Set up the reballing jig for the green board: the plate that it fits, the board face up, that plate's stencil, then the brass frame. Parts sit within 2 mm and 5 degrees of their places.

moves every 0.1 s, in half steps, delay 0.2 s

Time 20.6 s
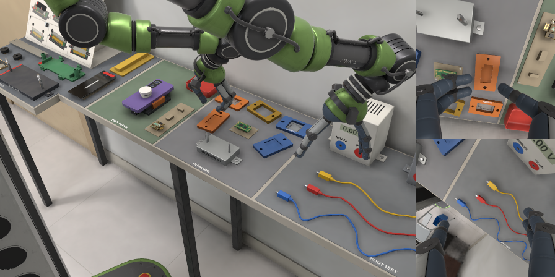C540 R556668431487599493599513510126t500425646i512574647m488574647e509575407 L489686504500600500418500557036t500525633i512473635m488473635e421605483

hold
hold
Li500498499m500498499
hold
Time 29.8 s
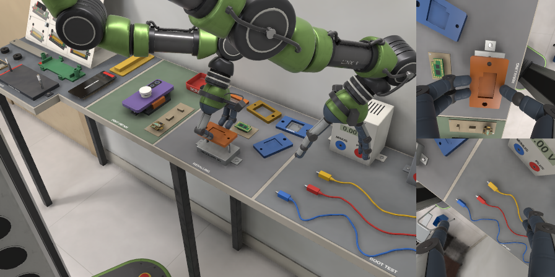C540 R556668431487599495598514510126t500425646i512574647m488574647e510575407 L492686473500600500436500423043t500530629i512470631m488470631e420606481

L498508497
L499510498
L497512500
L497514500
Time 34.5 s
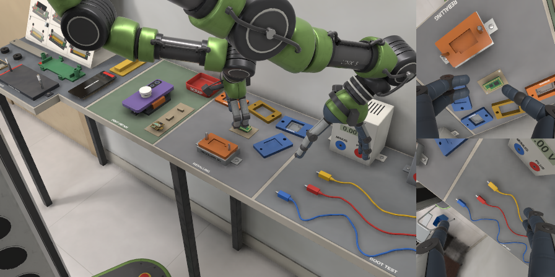C540 R556668431487599495598514510126t500425646i512574647m488574647e510575407 L505685487500600499485501599050t500534631i512467632m488467632e426604476

L518522529502608499500
L517528527502588499500
L514530522500566497500
L509528516500540497500
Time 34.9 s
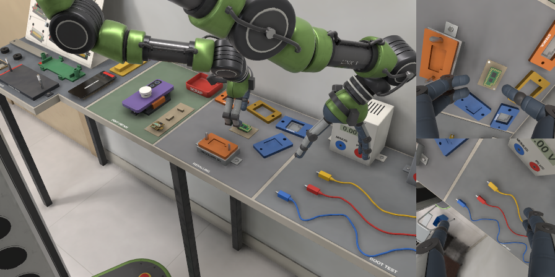C540 R556668431487599495598514510126t500425646i512574647m488574647e510575407 L508688492499600499545501589050t500534631i512467632m488467632e418606478

L506522508
L503512505
hold
hold
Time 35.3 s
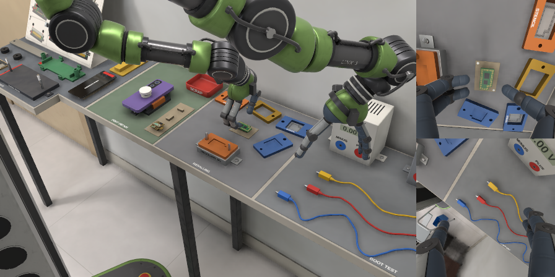C540 R556668431487599495598514510126t500425646i512574647m488574647e510575407 L510692494500600500564500577050t500534631i512467632m488467632e417606479

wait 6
L496498501
hold
hold
hold
hold
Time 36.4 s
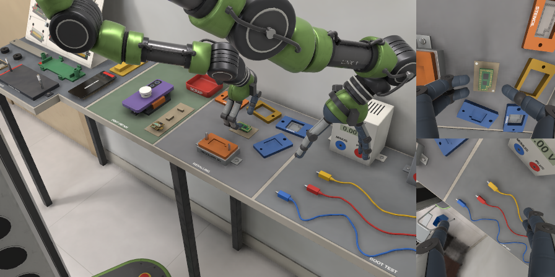C540 R556668431487599495598514510126t500425646i512574647m488574647e510575407 L510693494500600500564500577050t500534631i512467632m488467632e417606479

L499506498t500491499i500508499m500508499
L499512498t500488499i500512499m500512499
L498516497
L498518497i500506499m500506499
L498518497t500498499
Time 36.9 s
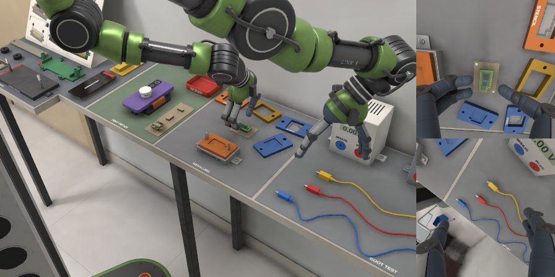C540 R556668431487599495598514510126t500425646i512574647m488574647e510575407 L510694494500600500564500577034t500526630i512475631m488475631e418606479

L499518498t500494497i500504498m500504498
L499516498t500498499i500502499m500502499
L500512500t500495498i500504499m500503499
Lt500502502i500500501m500500501
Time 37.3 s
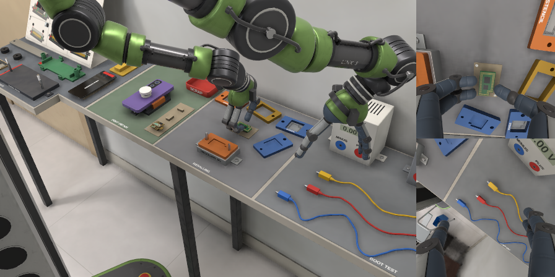C540 R556668431487599495598514510126t500425646i512574647m488574647e510575407 L510697494500600500564500577024t500520628i512480630m488480630e419606479

L497504500i500499501
Lm500499501
hold
hold
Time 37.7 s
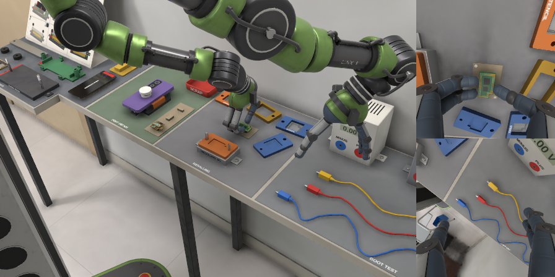C540 R556668431487599495598514510126t500425646i512574647m488574647e510575407 L510699494500600500564500577023t500521629i512480630m488480630e420606479

hold
Lt500495500i500505500m500505500
hold
Lt500495500
Lt500499499i500500499m500501500
Lt500497498i500501499m500501499
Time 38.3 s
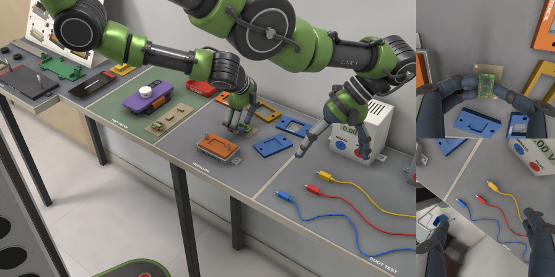C540 R556668431487599495598514510126t500425646i512574647m488574647e510575407 L510699494500600500564500577019t500518630i512483631m488483631e420606479

Li500501499m500501499
Lt500496499i500503500m500503499
Lt500497499
Li500503499
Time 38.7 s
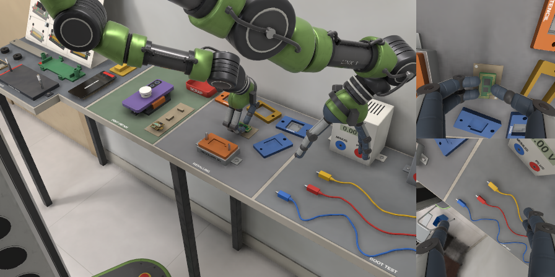C540 R556668431487599495598514510126t500425646i512574647m488574647e510575407 L510699494500600500564500577016t500517629i512483630m488483631e420606479

hold
hold
L498482501
L496464498
L489434488502500499500
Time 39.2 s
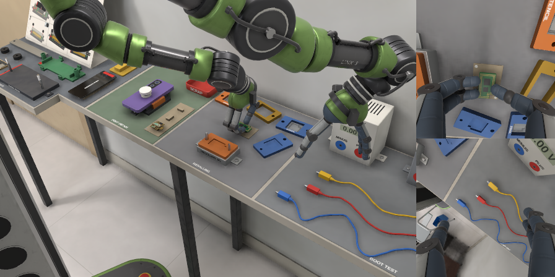C540 R556668431487599495598514510126t500425646i512574647m488574647e510575407 L510699494500600500564500577016t500517629i512484631m488484631e420606479

L475416471
L451426442503500498500
L427452415503500498500
L412482398503500498500
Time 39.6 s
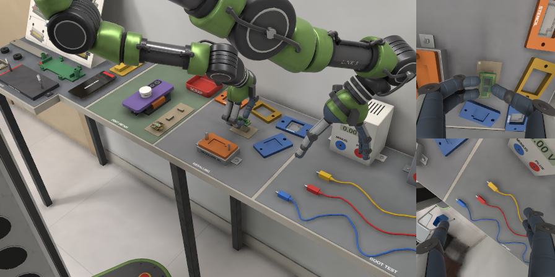C540 R556668431487599495598514510126t500425646i512574647m488574647e510575407 L509691492501600500564499577016t500517629i512484630m488484631e415607479

L411504396503500498500
L430524420
L454536447
L476536473
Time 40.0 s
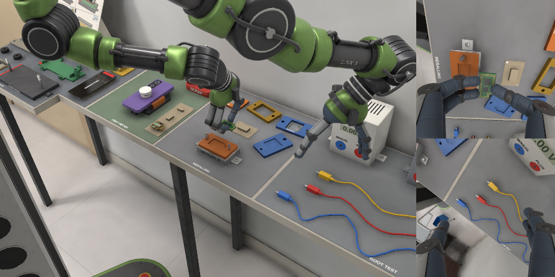C540 R556668431487599495598514510126t500425646i512574647m488574647e510575407 L497685478502600502564497577016t500517629i512484630m488484631e402609477

L489528488500500500500
L495518496
hold
L497502500
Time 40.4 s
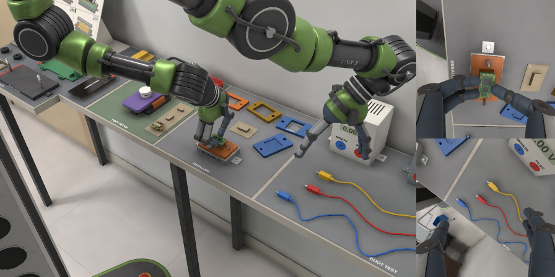C540 R556668431487599495598514510126t500425646i512574647m488574647e510575407 L492691472502600503564496577016t500517629i512484630m488484631e399609477

hold
hold
hold
hold
L498500501
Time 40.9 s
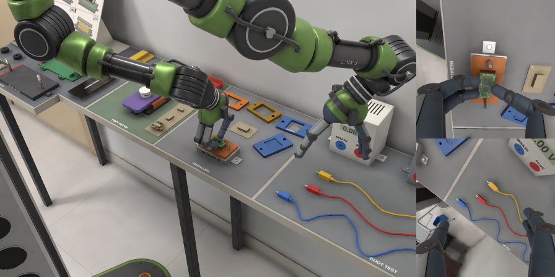C540 R556668431487599495598514510126t500425646i512574647m488574647e510575407 L491692472502600503564496577016t500517629i512484630m488484631e399609477

L498504501
L497506500
L497508500
L497510500
L497510500
